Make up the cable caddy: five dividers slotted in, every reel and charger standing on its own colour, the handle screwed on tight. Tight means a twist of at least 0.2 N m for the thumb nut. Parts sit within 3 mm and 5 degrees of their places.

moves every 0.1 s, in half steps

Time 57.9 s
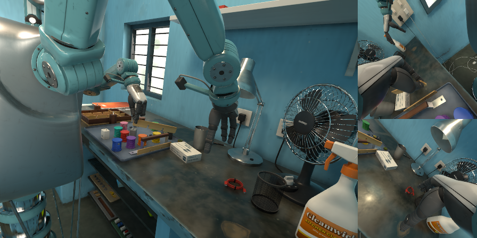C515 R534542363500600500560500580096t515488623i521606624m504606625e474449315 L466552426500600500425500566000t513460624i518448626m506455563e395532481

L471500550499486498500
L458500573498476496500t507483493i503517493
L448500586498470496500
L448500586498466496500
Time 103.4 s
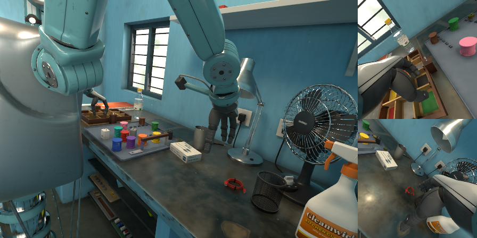C515 R534542363500600500560500580096t515488623i521606624m504606625e474449315 L393575519511599490442498419052t514487624i522420625m504419625e302524483

L556434463502528504500
L569456453503534503500t501500500
L574478448503536503500
L574494448503536503500
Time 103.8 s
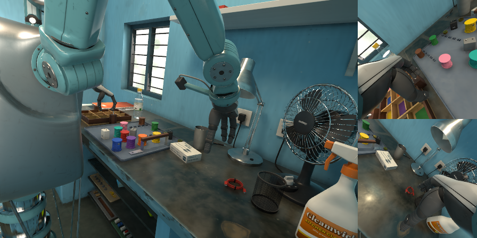C515 R534542363500600500560500580096t515488623i521606624m504606625e474449315 L407567509506599490424498435052t515487624i522420625m504419625e312529488

L571500452505536502500
L569500453505536502500
L567500453505536502500
L567500453504536500500
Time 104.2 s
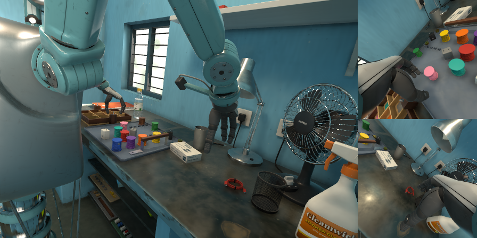C515 R534542363500600500560500580096t515488623i521606624m504606625e474449315 L421567499502600493409499458052t515487624i522420625m504419625e326536492

L567500453504534500500
L568500451504534500500
L572500449504534500500e576506509
L577500447506536499500
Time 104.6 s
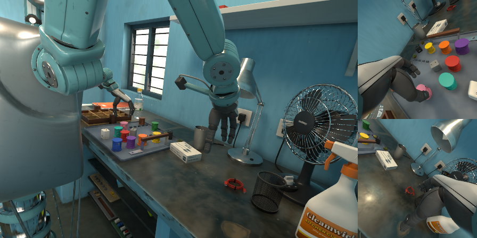C515 R534542363500600500560500580096t515488623i521606624m504606625e474449315 L436567489500600496402499482052t515487624i522420625m504419625e341539494

L580506443506534499500
L580514443504530498500
L565526454504522498500
L542538471502514499500
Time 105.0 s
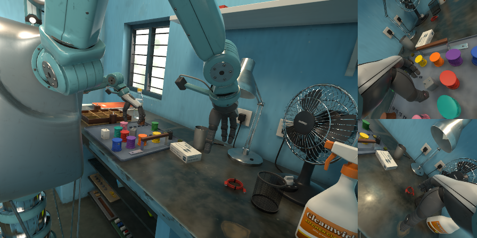C515 R534542363500600500560500580096t515488623i521606624m504606625e474449315 L451571478499600500400499502052t515487624i522420625m504419625e358541493

L520534485
L507516495499502498500
hold
hold
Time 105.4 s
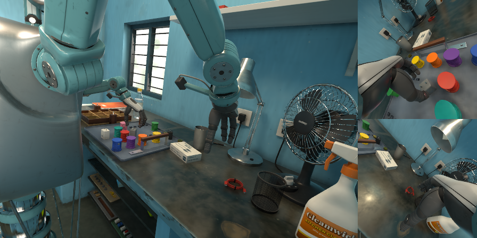C515 R534542363500600500560500580096t515488623i521606624m504606625e474449315 L453574477500600499400500504052t515487624i522420625m504419625e360543492

L500504500t500499500
L500520500502498499500t500495500i500505500m500505500
L499538498
L499536498t500495500i500505500m500505500
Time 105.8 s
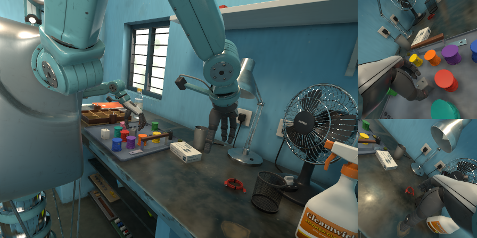C515 R534542363500600500560500580096t515488623i521606624m504606625e474449315 L453579477500600500400500503044t515483624i522424625m504424625e359545491

L498526501t500496500i500505500m500504500
L500514500t500496500i500504500m500504500
L500506500t500497500i500505500m500504500
Lt500496500i500504500m500504500
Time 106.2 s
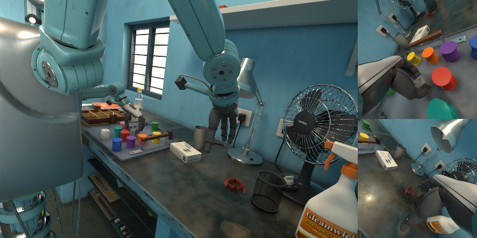C515 R534542363500600500560500580096t515488623i521606624m504606625e474449315 L453582477500600500400500503034t516479624i521430625m504429625e359547490

Li500504500m500504500
Lt500496500i500504500m500504500
Lt499496500i500504500m500504500
Lt499499500i499500500m500504500
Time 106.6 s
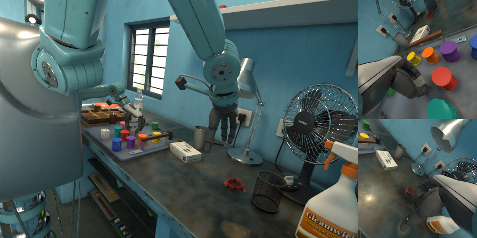C515 R534542363500600500560500580096t515488623i521606624m504606625e474449315 L453582477500600500400500503028t515476625i522433625m504433625e359547490

Lt500496499i499503499m500501499
L500498500t501485496i499509497m500503498
L500494500t502476492i500515495m500506497
L500470500t503473491i500517494m500508497
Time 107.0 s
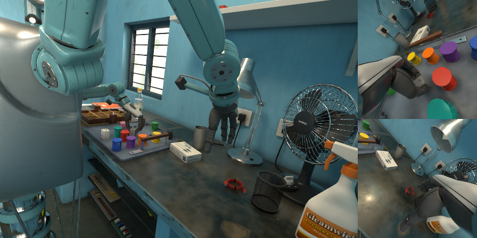C515 R534542363500600500560500580096t515488623i521606624m504606625e474449315 L453581477500600500400500503025t515473624i521434625m504433624e359547490

L500442500t503475492
L501414502m500509497
L496406506500498500500i499517495
L477424532500492500500
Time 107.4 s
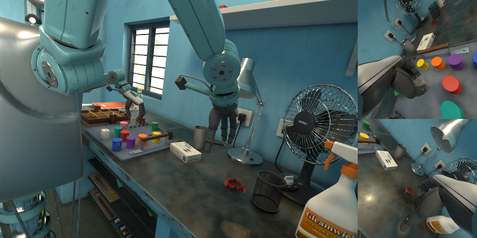C515 R534542363500600500560500580096t515488623i521606624m504606625e474449315 L452564478501600501400501502024t515474624i522435625m504434624e361540493

L456454560498486501500
L443480579498480501500
L437494586500474500500
L435500587501470502500e429484507
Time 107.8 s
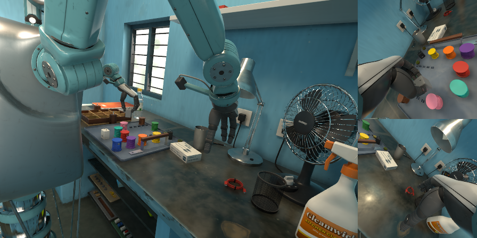C515 R534542363500600500560500580096t515488623i521606624m504606625e474449315 L440560495500600500401500486024t515474624i522435625m504434624e350536496

L435500587501466502500
L436500589500464500500
L436502589500464500500
L435500587501464502500
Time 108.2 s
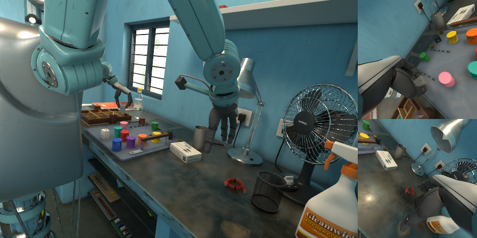C515 R534542363500600500560500580096t515488623i521606624m504606625e474449315 L426560514500600500408500461024t515474624i522435625m504434624e336533496

L437500586501464502500
L437500586500466500500
L437504586500468500500
L444522577500470500500
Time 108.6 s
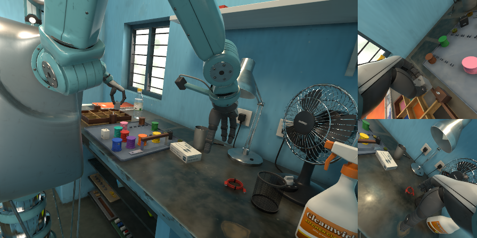C515 R534542363500600500560500580096t515488623i521606624m504606625e474449315 L413560532500600499421500439024t515474624i522435625m504434624e328530495

L455544563500474500500
L474572535501480502500
L490586513503486501500
L500576500e495522489
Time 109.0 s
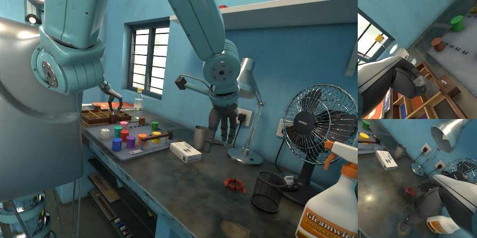C515 R534542363500600500560500580096t515488623i521606624m504606625e474449315 L408576538500600500429499429024t515474624i522435625m504434624e325534492

L501554497e498512494
L499528498
L500510500500500500500
L500500500
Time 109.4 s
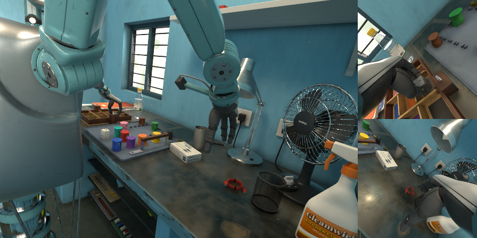C515 R534542363500600500560500580096t515488623i521606624m504606625e474449315 L408581538500600500430500429024t515474624i522435625m504434624e324536492

hold
hold
L499496498500498500500
L499494498499498498500
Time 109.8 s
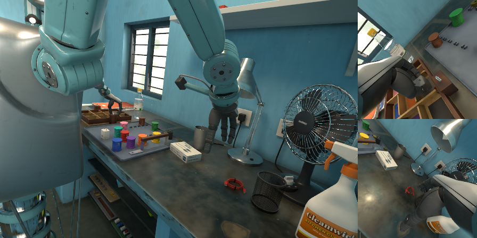C515 R534542363500600500560500580096t515488623i521606624m504606625e474449315 L408580538500600500430500429024t515474624i522435625m504434624e324536492

L499496498499498498500
L499500498499498498500
L499502498
hold
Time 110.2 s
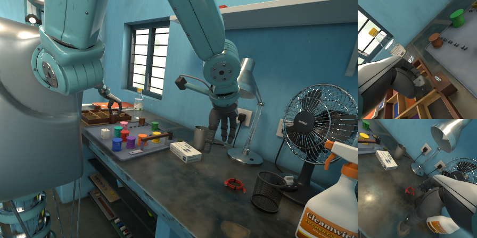C515 R534542363500600500560500580096t515488623i521606624m504606625e474449315 L408580538501600499431500428024t515474624i522435625m504434624e324536491

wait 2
Lt502487497i499509498m500504499
Lt499500500i500501500m500501500
Lt500501500i500499500m500499500
Lt500501500i500499500m500498500
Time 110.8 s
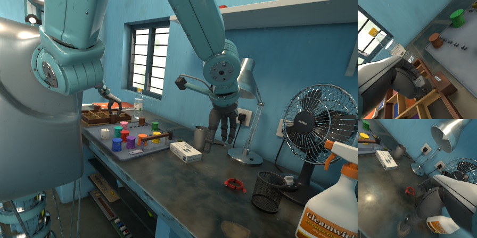C515 R534542363500600500560500580096t515488623i521606624m504606625e474449315 L408580538501600499431500428028t515476624i522434626m504433625e323536491

Lt500501500i500498500m500498500
Lt500502500i500497500m500497500
Lt500508500i500491500m500492500
Lt500512500i500486500m500486500
